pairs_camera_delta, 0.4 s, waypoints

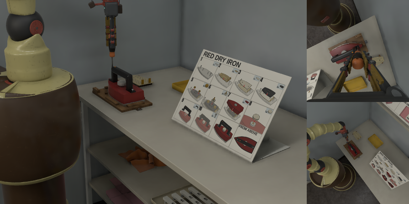R -181 -259 1906, -1 93 37, -19 -36 91, 30. Base. Camera 701, 1 -93 -37

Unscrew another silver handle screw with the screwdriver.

position x=-2 y=+2 z=+2 rotation rx=+0.5 ry=-50.7 rz=-20.1 grip=-9 | base forward=+0 left=+0 turn_left=+0.0
